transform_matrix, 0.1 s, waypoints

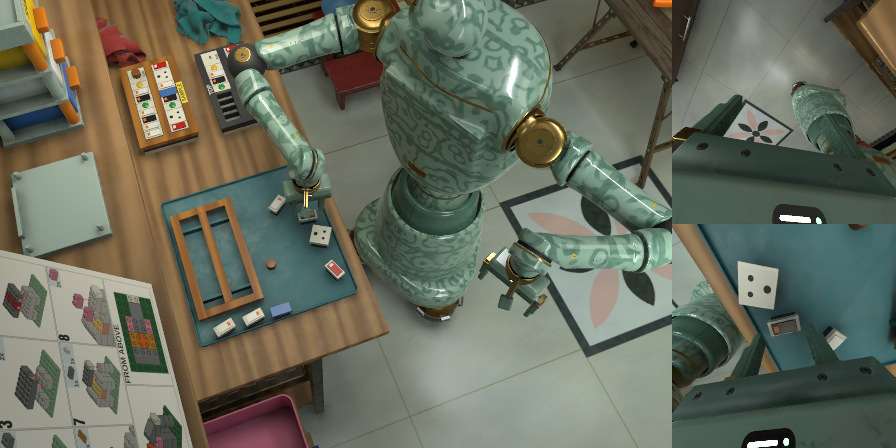R 425 -132 830, 1 -1 -100, 84 -54 1, 57. L 329 379 987, 0 0 -100, 0 -100 0, 110. Base. Camera 929 444 2214, -34 -32 -89, -70 72 1
right matrix: 0.543 0.840 0.009 0.425 0.840 -0.543 -0.013 -0.132 -0.006 0.014 -1.000 0.830; gripper: 0.057
left matrix: 1.000 0.000 -0.003 0.329 0.000 -1.000 0.000 0.379 -0.003 0.000 -1.000 0.987; gripper: 0.110
base: 0.000 0.000 0.000

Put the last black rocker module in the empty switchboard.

right matrix: 0.542 0.841 0.013 0.426 0.841 -0.542 -0.008 -0.133 0.000 0.015 -1.000 0.820
left matrix: 1.000 0.001 0.000 0.330 0.001 -1.000 0.000 0.379 0.000 0.000 -1.000 0.987
